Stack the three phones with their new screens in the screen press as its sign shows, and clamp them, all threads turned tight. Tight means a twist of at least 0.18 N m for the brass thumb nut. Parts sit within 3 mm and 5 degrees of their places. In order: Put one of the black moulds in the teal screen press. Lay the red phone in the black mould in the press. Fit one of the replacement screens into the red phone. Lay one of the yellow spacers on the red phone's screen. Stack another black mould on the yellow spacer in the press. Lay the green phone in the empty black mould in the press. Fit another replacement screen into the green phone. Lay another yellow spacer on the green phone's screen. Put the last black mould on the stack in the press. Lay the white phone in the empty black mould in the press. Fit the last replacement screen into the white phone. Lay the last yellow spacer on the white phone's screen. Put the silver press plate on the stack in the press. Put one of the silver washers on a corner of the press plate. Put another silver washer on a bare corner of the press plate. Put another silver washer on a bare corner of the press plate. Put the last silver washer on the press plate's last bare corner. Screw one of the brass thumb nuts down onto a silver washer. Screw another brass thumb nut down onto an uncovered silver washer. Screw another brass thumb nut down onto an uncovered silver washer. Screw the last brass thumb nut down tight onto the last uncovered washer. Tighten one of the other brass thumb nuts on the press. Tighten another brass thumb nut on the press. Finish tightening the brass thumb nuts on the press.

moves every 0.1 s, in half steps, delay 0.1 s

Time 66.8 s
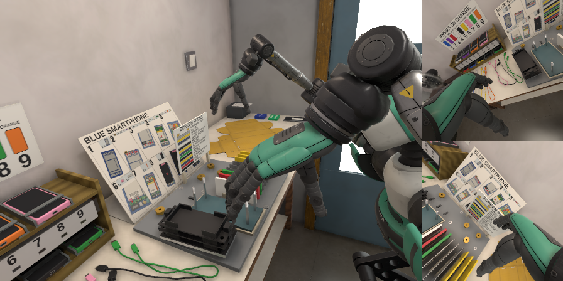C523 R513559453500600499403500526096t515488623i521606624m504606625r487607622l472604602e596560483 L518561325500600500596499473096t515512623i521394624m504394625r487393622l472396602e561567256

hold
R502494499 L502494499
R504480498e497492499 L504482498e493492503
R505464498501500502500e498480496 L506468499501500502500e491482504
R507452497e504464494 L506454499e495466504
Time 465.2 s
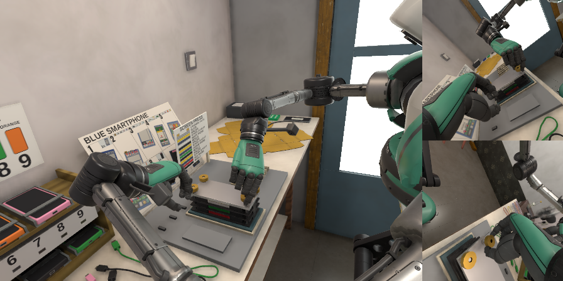C523 R514595382472596501493499400013t515528624i515567626m507544567r490542559l479541553e588552461 L476584365517594531453535419017t515469625i523437625m506437625r490459566l479461559e512573281

R504498500
R505498501
R502498503
R498500504
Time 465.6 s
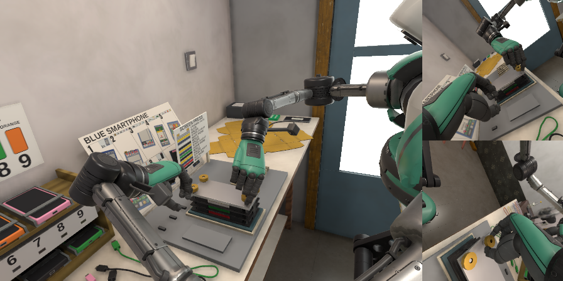C523 R514595382472596501493499400013t515528624i515567626m507544567r490542559l479541553e588552461 L476584365517594531453535419017t515469625i523437625m506437625r490459566l479461559e512573281

hold
R499500498
R501500497
R502502499
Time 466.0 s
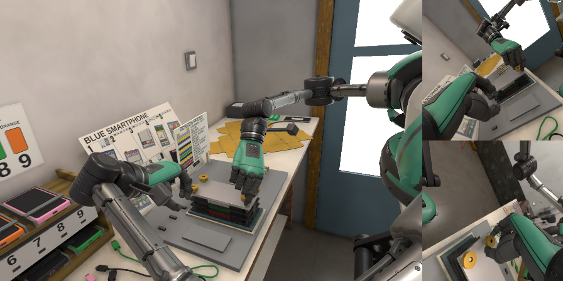C523 R514595382472596501493499400013t515528624i515567626m507544567r490542559l479541553e588552461 L476584365517594531453535419017t515469625i523437625m506437625r490459566l479461559e512573281

hold
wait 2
R500502500
R500506500
R502508499
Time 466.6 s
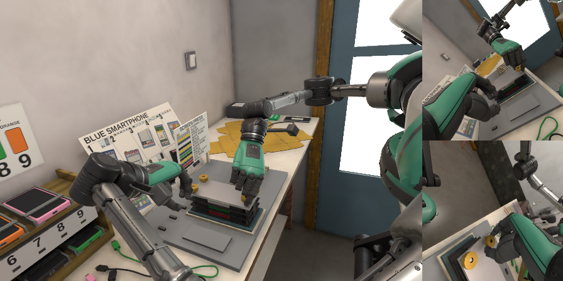C523 R514595382472596501493499400013t515528624i515567626m507544567r490542559l479541553e588552461 L476584365517594531453535419017t515469625i523437625m506437625r490459566l479461559e512573281

R502506499
R500504500
hold
hold
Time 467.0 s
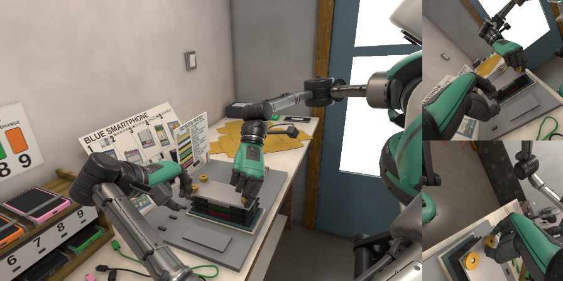C523 R514597382472596501493499400013t515528624i515567626m507544567r490542559l479541553e588553461 L476584365517594531453535419017t515469625i523437625m506437625r490459566l479461559e512573281

Rt500504499i501495499l500500501
Rt500501500i500498500l500500501
Rt500499500i500501500l500500499
Rt500499500l500500499
Rt500498500i500502500
Rt500497500i500503500
hold
Rm500500502r500500502l501500502
Rm500499505r500498503l501499504
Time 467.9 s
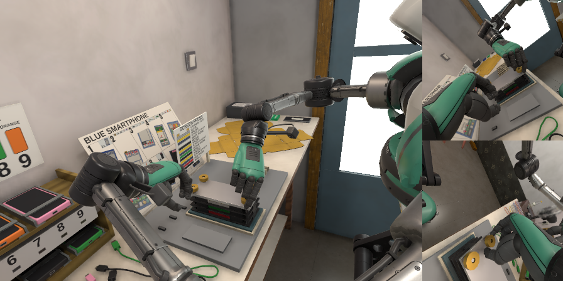C523 R514597382472596501493499400018t514524625i515571626m507545567r490542559l478540553e588553461 L476584365517594531453535419017t515469625i523437625m506437625r490459566l479461559e512573281

Ri500499500r500498504
Rm499500502r500498503l500500503
R500500500500500496500m499500502r500500502l500500502
R500498500500500488500m500500502r500500502l500500502
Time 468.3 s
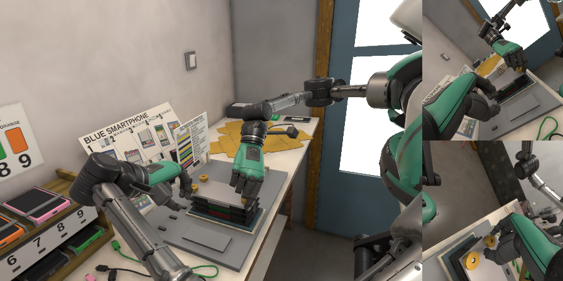C523 R514597382472596501493499400018t514524625i515571626m507544571r490539563l479539557e588553461 L476584365517594531453535419017t515469625i523437625m506437625r490459566l479461559e512573281

R497498499497500480500m500500502
R496498500498500473500m500500502r500501502l500500501
R495500499498500473500
R496498500499500475500
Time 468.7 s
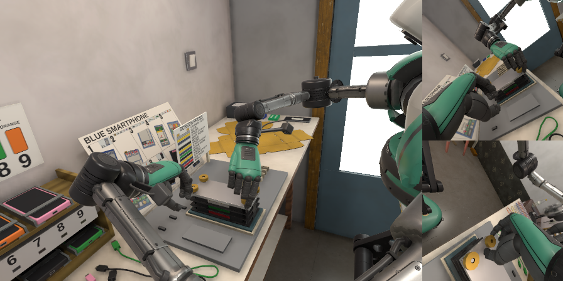C523 R514597382484599500493499400018t514524625i515570626m506543573r490540565l478539559e585553459 L476584365517594531453535419017t515469625i523437625m506437625r490459566l479461559e512573281

R497498499499500479500
R501498502499500487500
R509500511e503494505
R515500521
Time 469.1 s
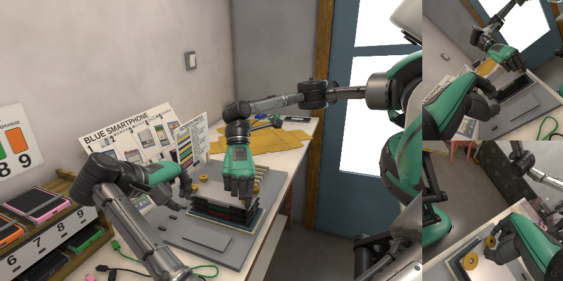C523 R514597382499600499493499400018t514524625i515570626m506543574r490540566l478540559e580553455 L476584365517594531453535419017t515469625i523437625m506437625r490459566l479461559e512573281

R502500522
R481500519
R466500514i501492499
R464500510i501489498
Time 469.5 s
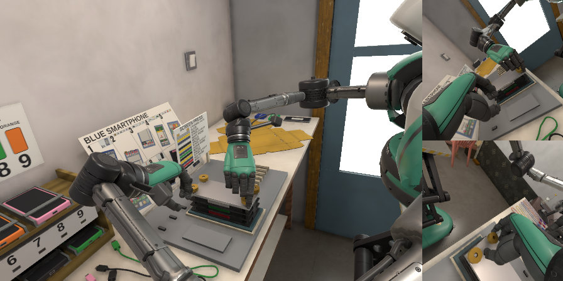C523 R514597385499600498493498400022t514524625i515578627m506543574r490540566l478540559e581553456 L476584365516594531453535419017t515469625i523437625m506437625r490459566l479461559e512574281

R475502494i501488498
R490500476i501490498
R508498463i500496499
R519498462i500502501
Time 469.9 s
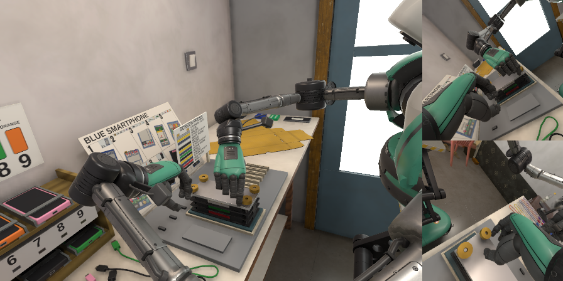C523 R509597385499600498493498400017t514523625i515568625m506543574r490540566l478540559e578553453 L476584365517594531453535419017t515469625i523437625m506437625r490459566l479461559e512574281

R527498472i499504501e502492503
R532500480
R538500486t505505499
R538500489t507509499
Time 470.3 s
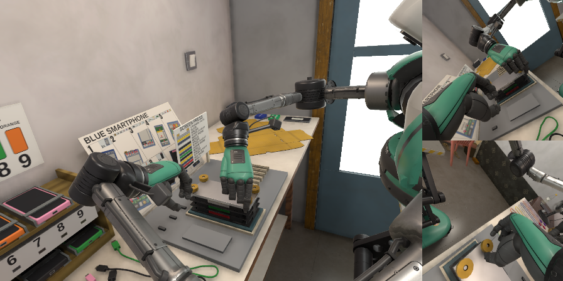C523 R513597378499600499493499400026t510516625i515569625m506543574r490540566l478540559e578552454 L476584365517594531453535419017t515469625i523437625m506437625r490459566l479461559e512574281

R528500504t507513499
R510500524t503512499
R492500537t500504500
R482500539t498499500
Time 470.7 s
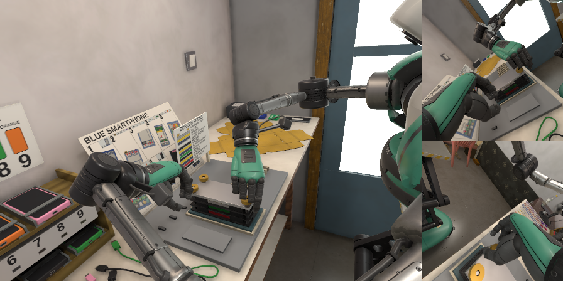C523 R519597379499600499493499400016t517526624i515570625m506543574r490540566l478540559e582553457 L476584365517594531453535419017t515469625i523437625m506437625r490459566l479461559e512574281

R474500530t498496500
R469500519
R462500514
R464502510i500490499
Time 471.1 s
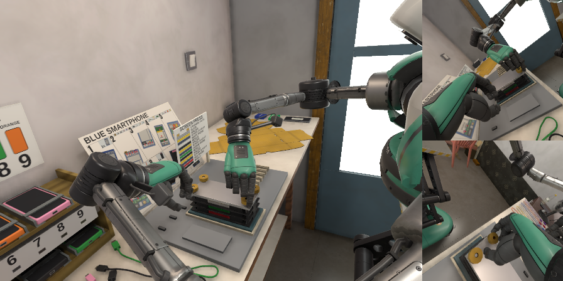C523 R514597385499600498493498400022t515524624i515578626m506543574r490540566l478540559e582553456 L476584365516594531453535419017t515469625i523437625m506437625r490459566l479461559e512574281

R475502494i501489499e481492484
R492500475i501491499
R508498463i501498500
R520498460i500502500
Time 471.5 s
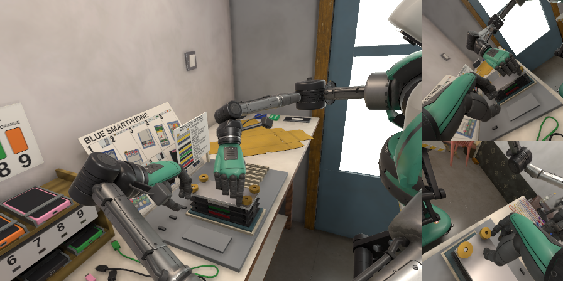C523 R509597384499600498493498400017t515523624i515568625m506543574r490540566l478540559e578552453 L476584365517594531453535419017t515469625i523437625m506437625r490459566l479461559e512573281

R526498470
R532498483
R537498487t504506500
R538500489t506510500
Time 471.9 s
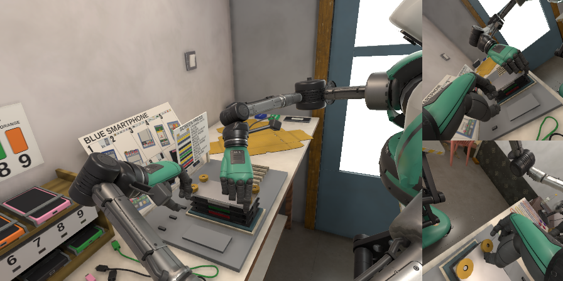C523 R513597378499600499493499400026t511516624i515570625m506543574r490540566l478540559e578553453 L476584365517594531453535419017t515469625i523437625m506437625r490459566l479461559e512574281

R528500504t505513499
R512500523t503513499
R494500536t500504499
R482500539t499498500e506496506
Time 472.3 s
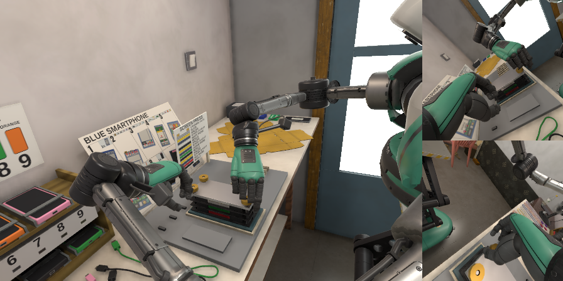C523 R519597379499600499493499400015t517526624i515570625m506543574r490540566l478540559e582553457 L476584365517594531453535419017t515469625i523437625m506437625r490459566l479461559e512574281

R474500530e493494497
R471500518t499497501
R476500510
Ri499491499
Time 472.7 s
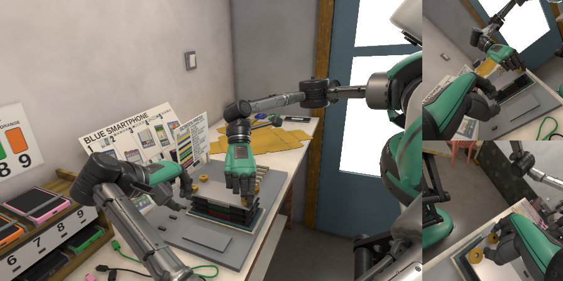C523 R514597385499600498493498400021t516524624i515578626m506543574r490540566l478540559e582553456 L476584365516594531453535419017t515469625i523437625m506437625r490459566l479461559e512574281

Ri500489499
R500500507i501488499
Ri502486499
R499500505i502485498
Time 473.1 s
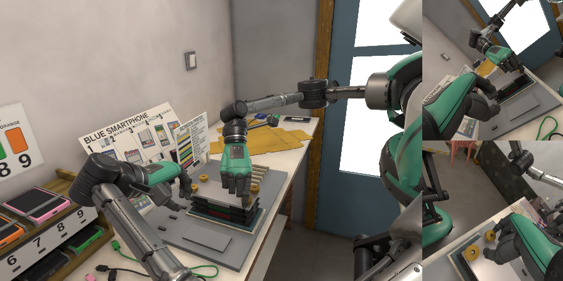C523 R513597385499600498493498400022t516524625i514578626m506543574r490540566l478540559e581553456 L476584365517594531453535419017t515469625i523437625m506437625r490459566l479461559e512574281

R486502508i502483498
R477502509i502483497
R481500495i502483497
R493500476i502487497
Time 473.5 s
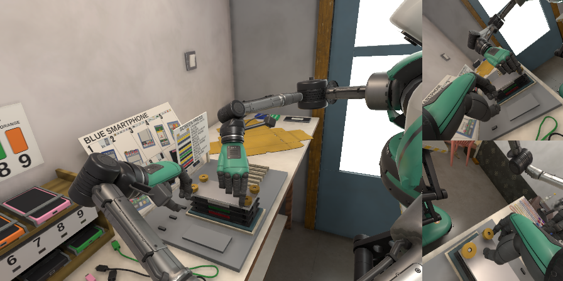C523 R510597386499600498493498400018t516524625i514571626m506543574r490540566l478540559e579553455 L476584365517594531453535419017t515469625i523437625m506437625r490459566l479461559e512574281

R508498463
R520498460i501499500
R529498471i500502501
R533500482i499509502e511494510
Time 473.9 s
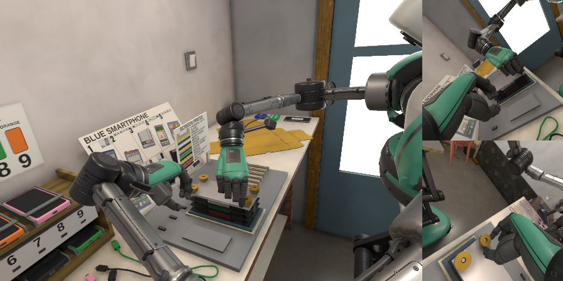C523 R511597380499600499493499400014t515523625i516559623m506543574r490540566l478540559e577553453 L476584365517594531453535419017t515469625i523437625m506437625r490459566l479461559e512574281

R537500487t504506499i498510502
R536498490t506510499i499508501
R527500502t505513498
R512500523t503511498
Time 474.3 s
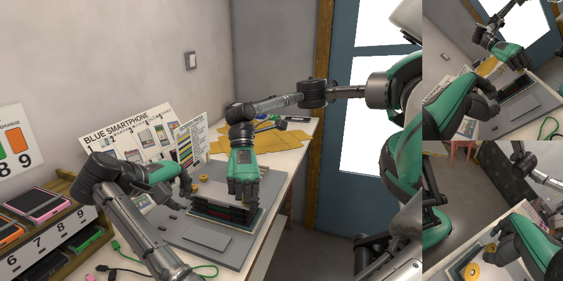C523 R517597378499600499493499400024t515517625i515569625m506544574r490540566l478540559e580552455 L476584365517594531453535419017t515469625i523437625m506437625r490459566l479461559e512573281

R494502536t500503499
R482502539t499498501
R474500530t498496501
R468498517
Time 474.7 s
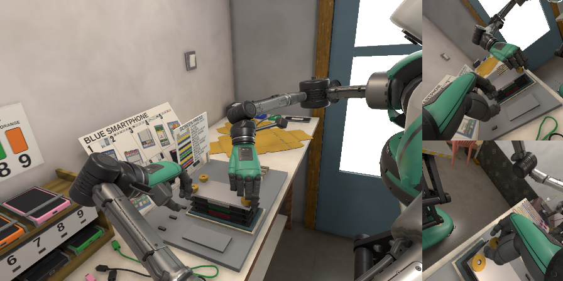C523 R517597383499600499493499400015t516526624i515570625m506543574r490540566l478540559e583553457 L476584365517594531453535419017t515469625i523437625m506437625r490459566l479461559e512573281

R463500513
R464502510i500490499
R475502497i500489499e482492485
R490500476i500491499
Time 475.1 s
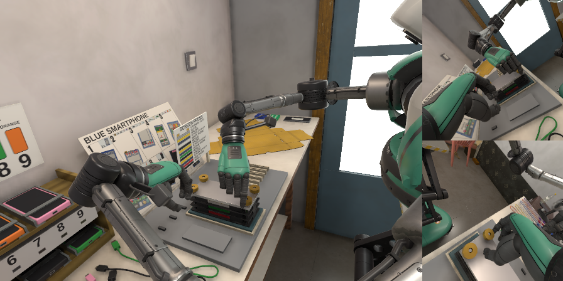C523 R510597386499600498493498400021t515524624i515575626m506543574r490540566l478540559e580553454 L476584365517594531453535419017t515469625i523437625m506437625r490459566l479461559e512573281

R508498463i500497500
R520496460i500502500
R529498471
R533498482
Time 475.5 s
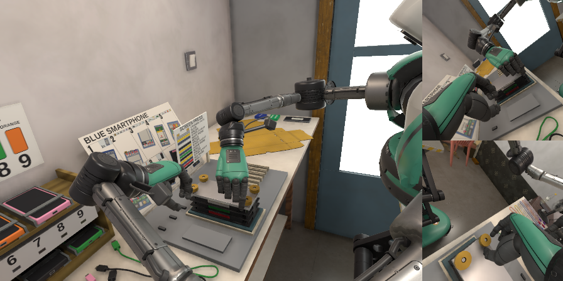C523 R511597380499600499493499400018t515522624i515568625m506543574r490540566l478540559e577552453 L476584365517594531453535419017t515469625i523437625m506437625r490459566l479461559e512573281

R537500487t504506500
R538500489t507510499
R525500503t506513499
R512500523t503512498
